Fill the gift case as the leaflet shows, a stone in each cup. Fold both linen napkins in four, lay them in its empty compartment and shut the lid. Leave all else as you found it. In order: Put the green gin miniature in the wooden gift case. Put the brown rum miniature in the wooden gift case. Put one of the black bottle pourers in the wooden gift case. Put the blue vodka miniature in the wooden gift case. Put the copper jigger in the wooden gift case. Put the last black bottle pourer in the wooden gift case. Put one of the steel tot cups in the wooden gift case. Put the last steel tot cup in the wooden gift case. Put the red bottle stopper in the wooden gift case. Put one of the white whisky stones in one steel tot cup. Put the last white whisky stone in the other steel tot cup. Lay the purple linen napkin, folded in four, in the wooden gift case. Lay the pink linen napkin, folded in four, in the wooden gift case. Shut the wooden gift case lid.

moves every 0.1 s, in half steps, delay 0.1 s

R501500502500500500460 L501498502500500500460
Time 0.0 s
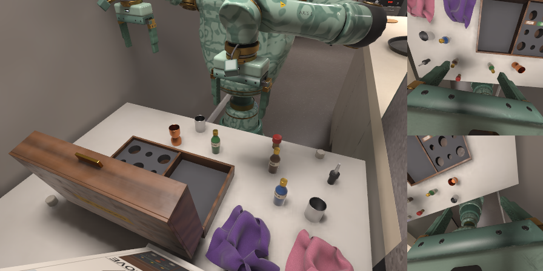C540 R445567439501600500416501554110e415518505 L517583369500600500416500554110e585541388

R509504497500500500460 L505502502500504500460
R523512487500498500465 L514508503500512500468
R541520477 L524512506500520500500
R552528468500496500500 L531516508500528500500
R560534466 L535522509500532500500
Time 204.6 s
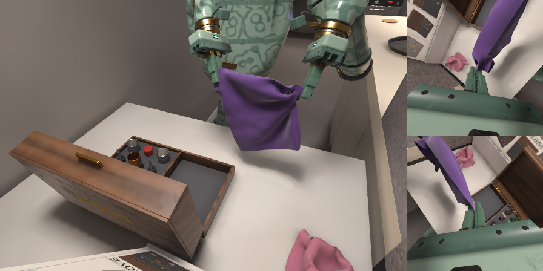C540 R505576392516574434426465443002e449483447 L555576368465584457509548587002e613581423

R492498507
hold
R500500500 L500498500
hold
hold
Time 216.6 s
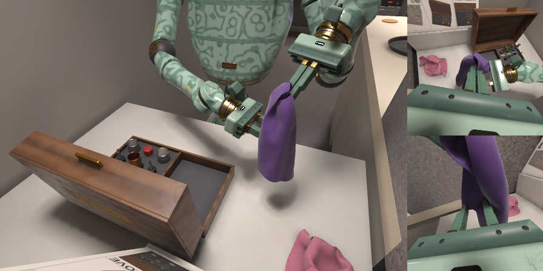C540 R540597356578521441440500420032e460573448 L541568357441567455440500580002e596586422

hold
hold
hold
R500498500500500500503
hold
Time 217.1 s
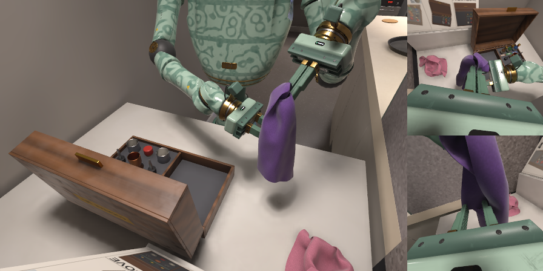C540 R540597356578521441440500420033e460573448 L541568357441567455440500580002e596586422

hold
R501498502500500500497
hold
hold
R498500501
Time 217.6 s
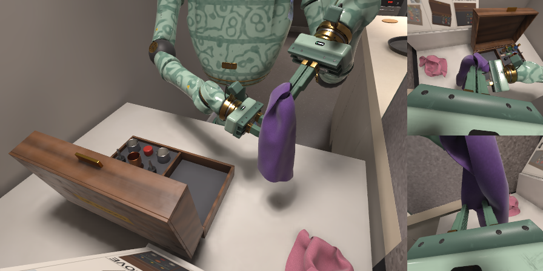C540 R540596356578521441440500420032e460573448 L541568357441567455440500580002e596586422

hold
hold
R501498502500500500503
hold
hold
R500500500500500500497
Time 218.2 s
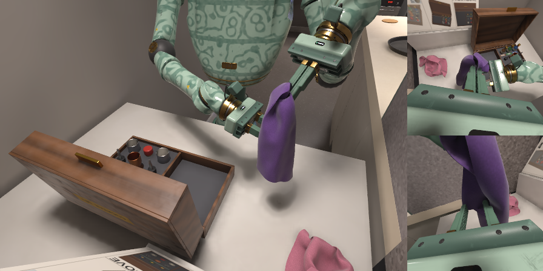C540 R540596356578521441440500420035e459573448 L541568357441567455440500580002e596586422

hold
hold
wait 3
R501498502500500500503
hold
hold
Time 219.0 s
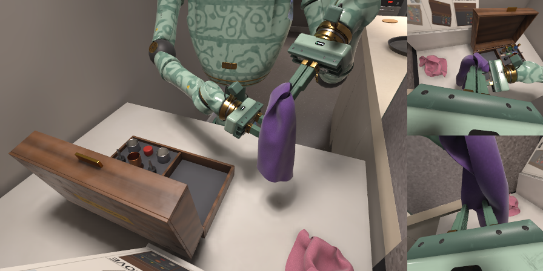C540 R540597356578521441440500420035e460573448 L541568357441567455440500580002e596586422

R500500500500500500497
hold
hold
hold
R489498506500500500514
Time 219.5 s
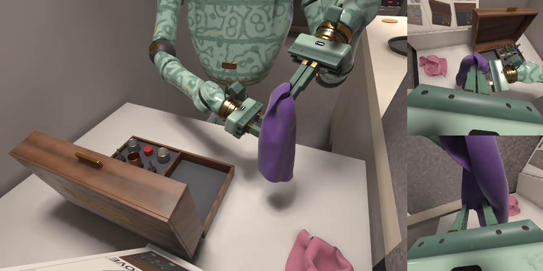C540 R540597356578521441440500420032e460573448 L541568357441567455440500580002e596586422

R481498511
R475500513
R477498513
R477498513
R479498512
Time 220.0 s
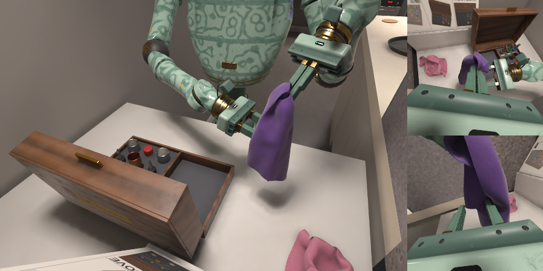C540 R535596358578521441440500420046e454574450 L541568357441567455440500580002e596586422

R486500509
hold
hold
R502498499
hold
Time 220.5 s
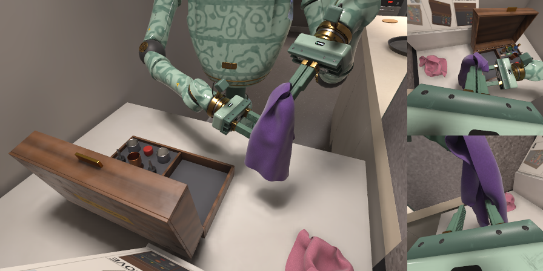C540 R533596360578521441440500420046e450574451 L541568357441567455440500580002e596586422

hold
hold
hold
hold
hold
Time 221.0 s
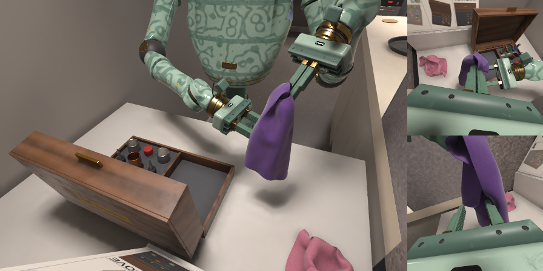C540 R533596360578521441440500420046e450574451 L541568357441567455440500580002e596586422

hold
hold
hold
hold
hold
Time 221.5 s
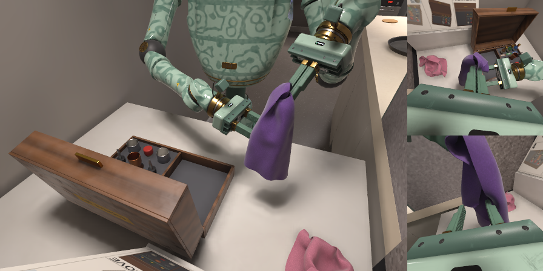C540 R533596360578521441440500420046e451574451 L541568357441567455440500580002e596586422

hold
R501502497
R504502492499498498500
R509502488
R512502485498500501500
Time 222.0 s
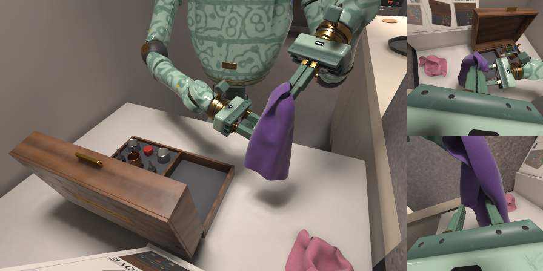C540 R533597358579520442441501420046e452575451 L541568357441567455440500580002e596586422

R514502486
R515500488
R517500489
R517500489
R512500491
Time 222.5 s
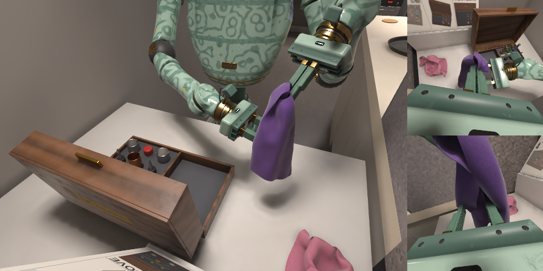C540 R538598355579520442441500420046e459574449 L541568357441567455440500580002e596586422

R507500495
hold
hold
R500498500
hold
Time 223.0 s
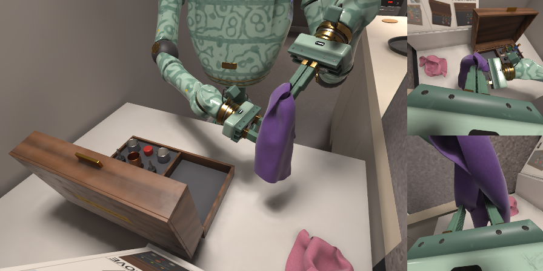C540 R539598354579520442440500420046e462574448 L541568357441567455440500580002e596586422

hold
R501500502
hold
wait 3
R501498502500500500492
hold
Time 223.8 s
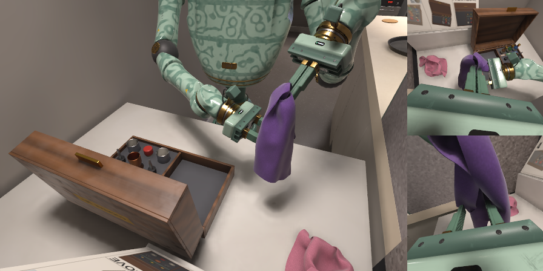C540 R539598354579520442440500420046e462574448 L541568357441567455440500580002e596586422

R501500502500500500492
R501500504
R501498504500500500492
R501498502
R501498502500500500495
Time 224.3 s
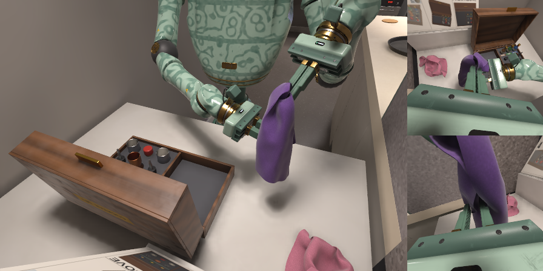C540 R539598354579520442440500420022e462574448 L541568357441567455440500580002e596586422

hold
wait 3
R500500500
hold
R498500501
hold
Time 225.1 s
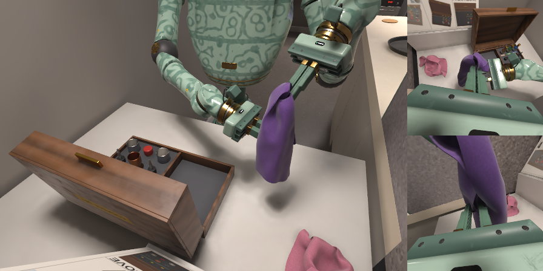C540 R539598354579520442440500420017e462574448 L541568357441567455440500580002e596586422

hold
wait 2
R499498503
R497498503500500500493
R497498503
R499498503500500500495
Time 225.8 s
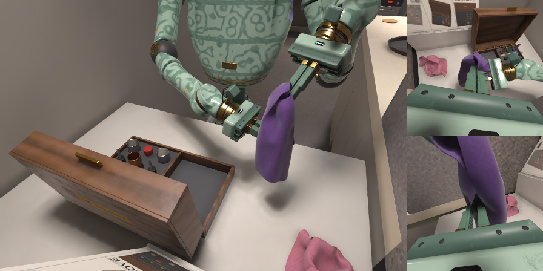C540 R539598355579520442440500420010e461574448 L541568357441567455440500580002e596586422

hold
R500500500500500500497
hold
hold
hold
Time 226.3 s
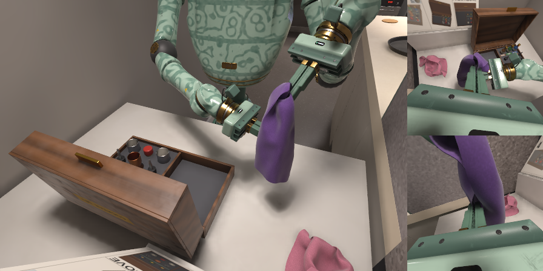C540 R539598355579520442440500420003e461574448 L541568357441567455440500580002e596586422

hold
hold
hold
hold
R499498503500500500511
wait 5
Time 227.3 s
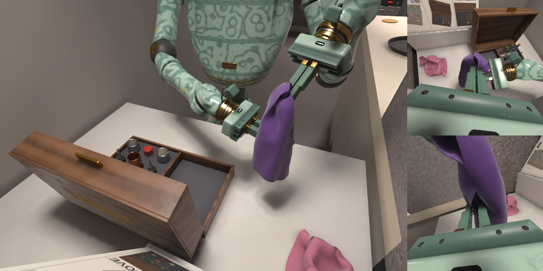C540 R538598355579520442440500420014e460574448 L541568357441567455440500580002e596586422

hold
R500500500
hold
hold
hold
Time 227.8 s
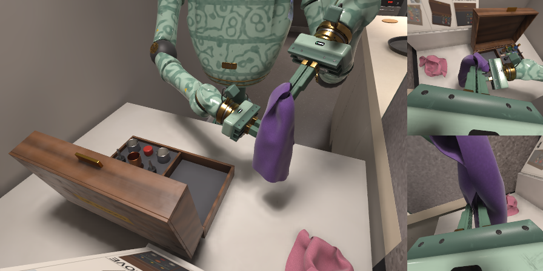C540 R538598355579520442440500420014e461574448 L541568357441567455440500580002e596586422

hold
hold
hold
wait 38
R499498503
R494496506
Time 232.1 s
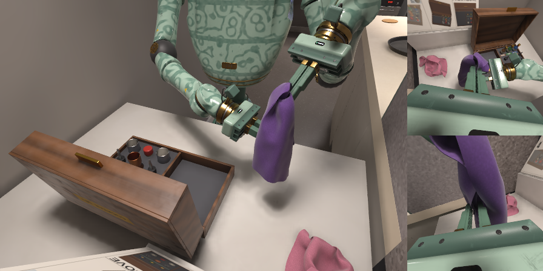C540 R538598355579520442440500420014e461574448 L541568357441567455440500580002e596586422

R490496508
R491496510
R492498507
R495498504
hold
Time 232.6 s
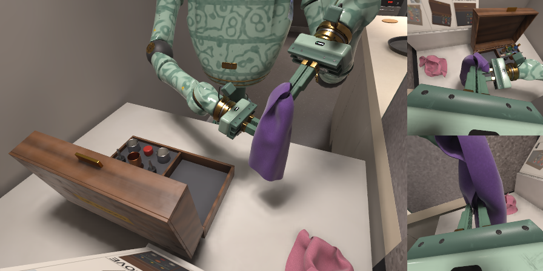C540 R536597356579520442440500420014e457574449 L541568357441567455440500580002e596586422

hold
hold
hold
hold
hold
R498498507
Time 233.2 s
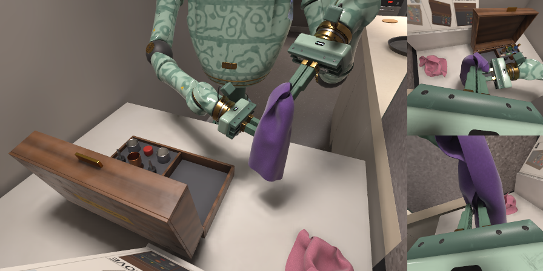C540 R536597356579520442440500420014e457574449 L541568357441567455440500580002e596586422

R496498512500500500504
R492498513
R495496515
hold
R499498504
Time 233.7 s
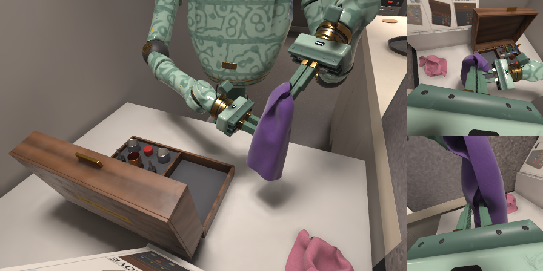C540 R535597359579520442440500420018e453574450 L541568357441567455440500580002e596586422

hold
hold
hold
R500500500
hold
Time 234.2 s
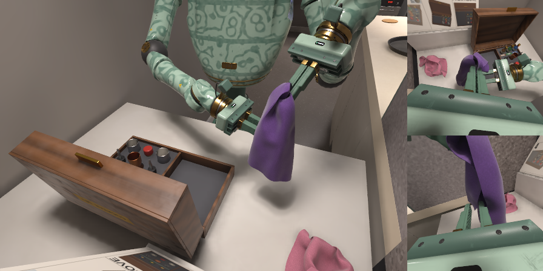C540 R535596359579520442440500420018e452574451 L541568357441567455440500580002e596586422

hold
hold
hold
hold
hold
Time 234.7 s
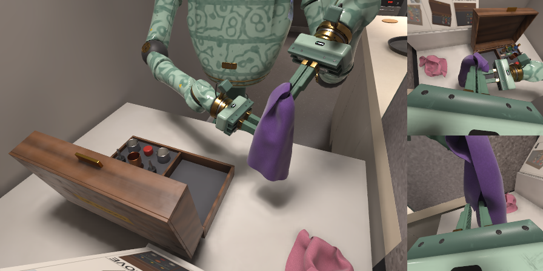C540 R535597359579520442440500420018e453574451 L541568357441567455440500580002e596586422

hold
hold
hold
hold
hold
hold
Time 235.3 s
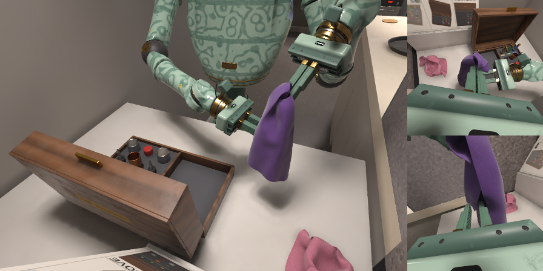C540 R535597359579520442440500420018e453574451 L541568357441567455440500580002e596586422

hold
R506500498
R511500494
R514502493
R515502495
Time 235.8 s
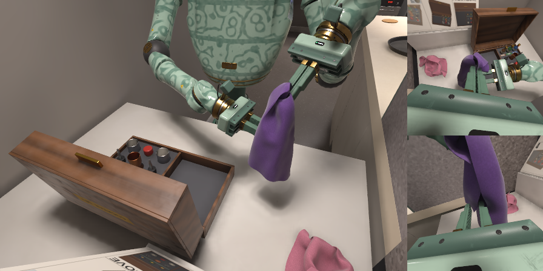C540 R536597358579520442440500420018e454574450 L541568357441567455440500580002e596586422

R516502496
R514502497
hold
hold
R500498500
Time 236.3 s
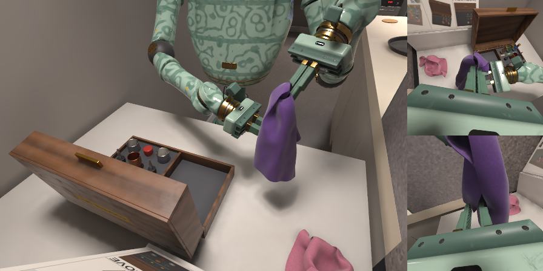C540 R540598357579520442440500420018e458574449 L541568357441567455440500580002e596586422

hold
hold
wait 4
R501500502500500500492
hold
R501500502500500500496
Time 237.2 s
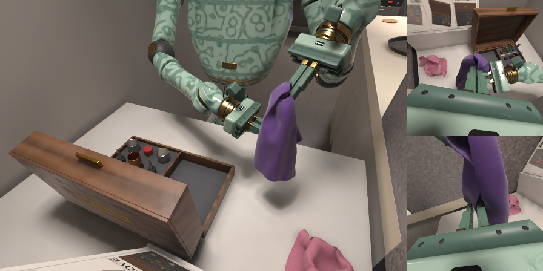C540 R540598357579520442440500420010e458574449 L541568357441567455440500580002e596586422

hold
R500498500500500500497
hold
hold
hold
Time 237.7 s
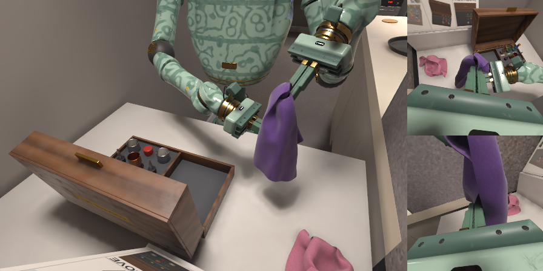C540 R540597357579520442440500420002e458574449 L541568357441567455440500580002e596586422

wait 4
R499500503
R496502506
R494504506
R492504507501500502500
R493504509
R493504509
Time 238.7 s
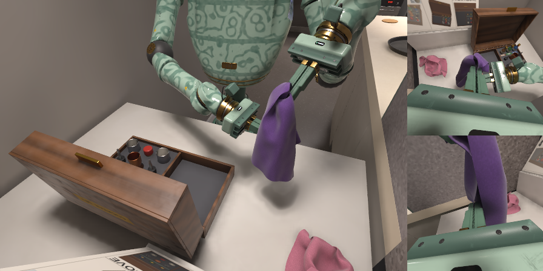C540 R539598358579521442440500420002e457575450 L541568357441567455440500580002e596586422

R493506509
R492506507501500502500
R492504507
R492504507
R493504509
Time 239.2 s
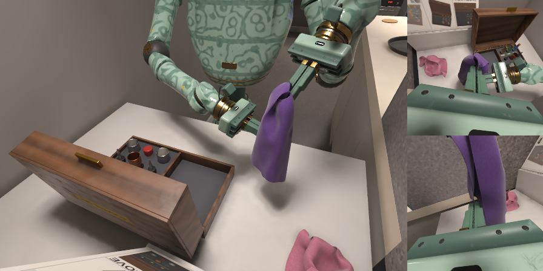C540 R536600360578522442440500420002e454575451 L541568357441567455440500580002e596586422

R495504508501500502500
R495504508
R492504507
R492506507503500501500
R493504509
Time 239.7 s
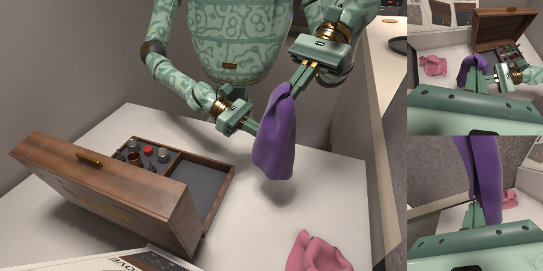C540 R534601362578523442440499420002e451575452 L541568357441567455440500580002e596586422

R493504509
R492506507
R493506509
R493504509501500502500
R493504509e491502505
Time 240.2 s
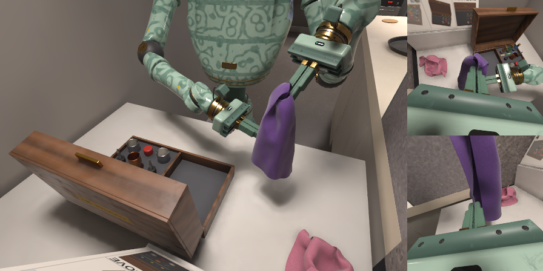C540 R532603364578524442440500420002e448575453 L541568357441567456440500580002e596586422

R492506507
R493508509
R491506510501500502500
R491508510
R491508510503500501500
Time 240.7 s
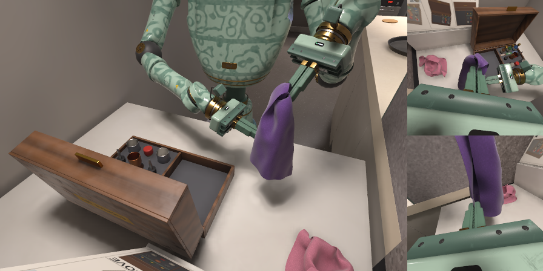C540 R531604366577525442440500420002e446576454 L541568357441567456440500580002e596586422

R491510510
R491510510
R502498499500500500500 L501498502500500500500
R506500498
L502496499
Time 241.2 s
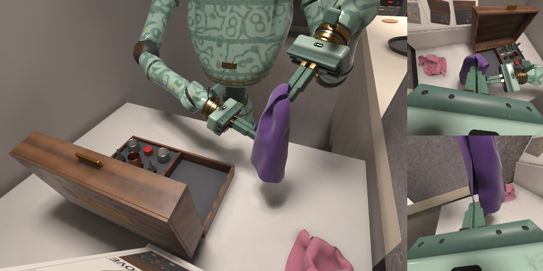C540 R529604367577525442440500420002e444576455 L540569357441568457440500580002e596586422

hold
R499502503
hold
hold
hold
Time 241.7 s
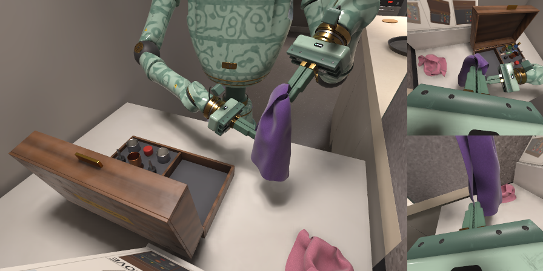C540 R530604367577525442440500420002e445576455 L540569357441568457440500580002e596586422

hold
hold
hold
hold
hold
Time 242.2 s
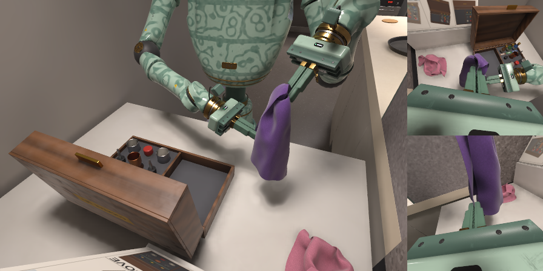C540 R530604367577525442440500420002e445576455 L540569357441568457440500580002e596586422

hold
hold
hold
hold
hold
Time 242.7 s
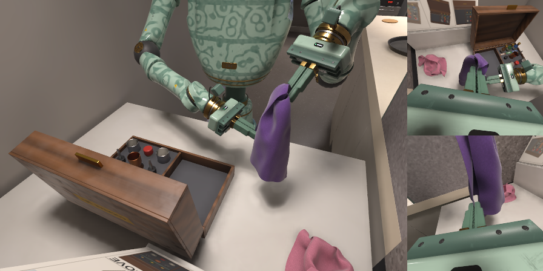C540 R530604367577525442440500420002e445576455 L540569357441568457440500580002e596586422

hold
hold
hold
hold
hold
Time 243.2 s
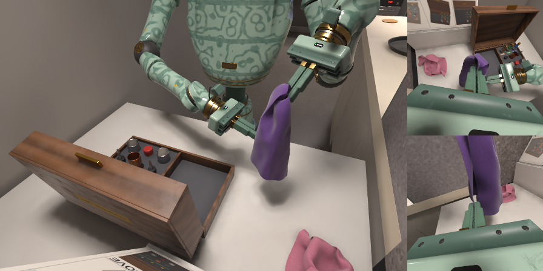C540 R530604367577525442440500420002e445576455 L540569357441568457440500580002e596586422

hold
hold
hold
hold
hold
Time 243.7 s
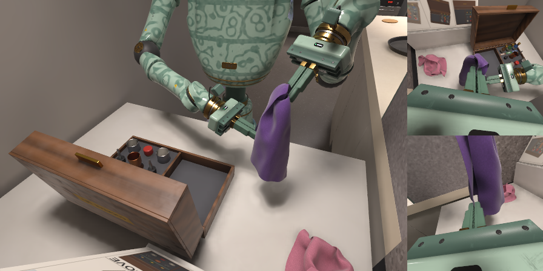C540 R530604367577525442440500420002e445576455 L540569357441568457440500580002e596586422

hold
hold
hold
hold
hold
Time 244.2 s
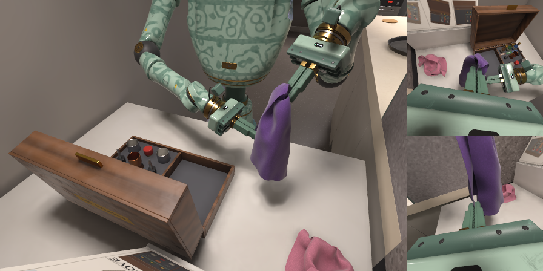C540 R530604367577525442440500420002e445576455 L540569357441568456440500580002e596586422

hold
hold
hold
hold
hold
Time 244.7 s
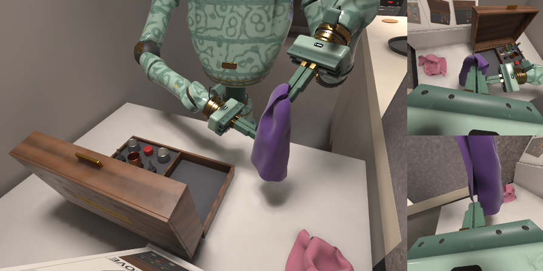C540 R530604367577525442440500420002e445576455 L540569357441568456440500580002e596586422

R499504503501498502500 L500496500498500501509
hold
R500500500
hold
L501500502
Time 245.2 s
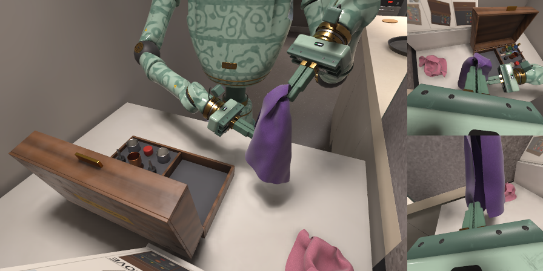C540 R529605367578526442440500420002e445576455 L540568357441567456440500580002e596586422

hold
hold
hold
hold
hold
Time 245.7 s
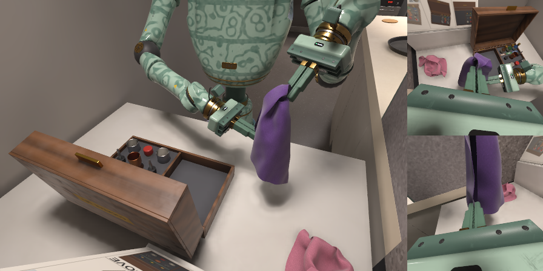C540 R530605367578526442440500420002e445576455 L540568357441568456440500580002e596586422

hold
hold
hold
hold
hold
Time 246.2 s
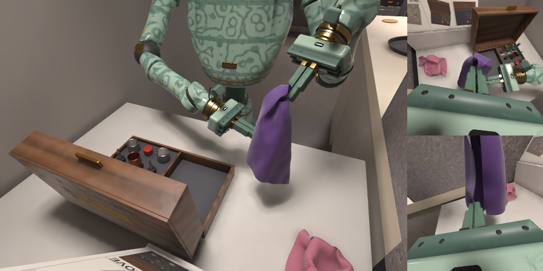C540 R530605367578526442440500420002e445576455 L540569357441568456440500580002e596586422

hold
hold
hold
hold
hold
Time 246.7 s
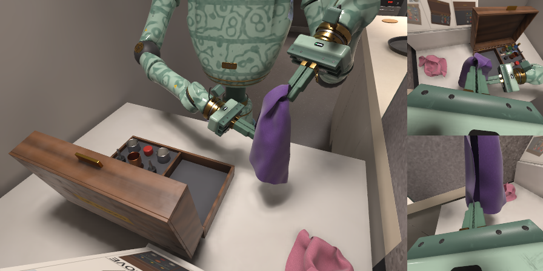C540 R530605367578526442440500420002e445576455 L540569357441568456440500580002e596586422

hold
hold
hold
hold
hold
